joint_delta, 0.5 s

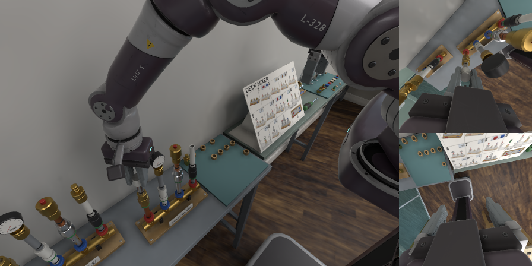R joints -13 -1 24 122 0 35 13, 327 -124 383, 0 0 -100, 0 -100 0, 94. L joints 36 55 1 83 0 40 -86, 454 475 256, 0 1 -100, -77 -64 0, 24. Torso joints 942. Base. Camera 124 585 677, 54 -53 -65, -69 -72 1

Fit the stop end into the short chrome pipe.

R498505499495499503503500 L500534508478500482501476 B500500500
